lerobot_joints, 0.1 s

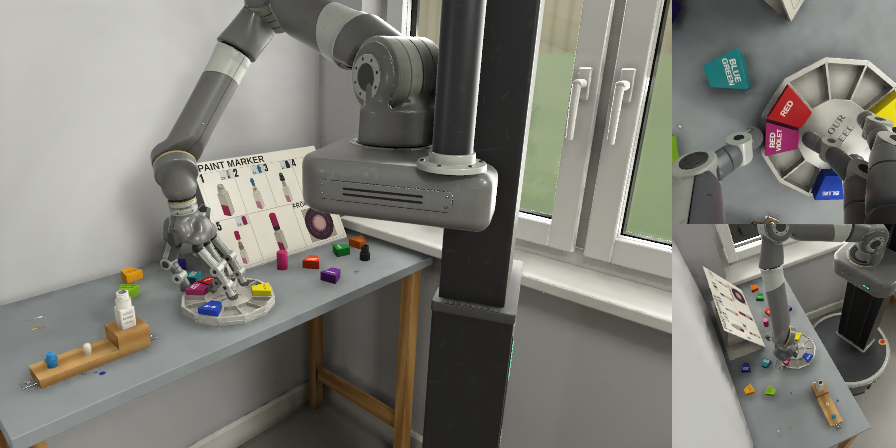R joints 34 65 36 110 -87 46 -144, 518 -54 42, -6 -10 -99, -99 -11 7, 48, tips 0 -38 176, 30 95 176, 0 33 178, -30 96 176. Torso joints 859. Camera -166 835 541, 35 -88 -31, -93 -37 1
{"j1.pos": 34.5, "j2.pos": 64.8, "j3.pos": 35.7, "j4.pos": 110.2, "j5.pos": -87.3, "j6.pos": 46.1, "j7.pos": -143.6, "grip.pos": 31, "thumb_x.pos": 0.0, "thumb_y.pos": -38.1, "thumb_z.pos": 175.6, "index_x.pos": 30.3, "index_y.pos": 95.1, "index_z.pos": 176.3, "middle_x.pos": 0.0, "middle_y.pos": 32.7, "middle_z.pos": 177.6, "ring_x.pos": -30.3, "ring_y.pos": 95.7, "ring_z.pos": 176.4, "t1.pos": 858.7}

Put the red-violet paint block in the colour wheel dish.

{"j1.pos": 35.8, "j2.pos": 61.9, "j3.pos": 37.0, "j4.pos": 112.0, "j5.pos": -85.2, "j6.pos": 46.9, "j7.pos": -145.6, "grip.pos": 38, "thumb_x.pos": 0.0, "thumb_y.pos": -41.7, "thumb_z.pos": 175.6, "index_x.pos": 30.3, "index_y.pos": 112.1, "index_z.pos": 167.3, "middle_x.pos": 0.0, "middle_y.pos": 39.7, "middle_z.pos": 177.6, "ring_x.pos": -30.3, "ring_y.pos": 112.7, "ring_z.pos": 166.4, "t1.pos": 858.8}
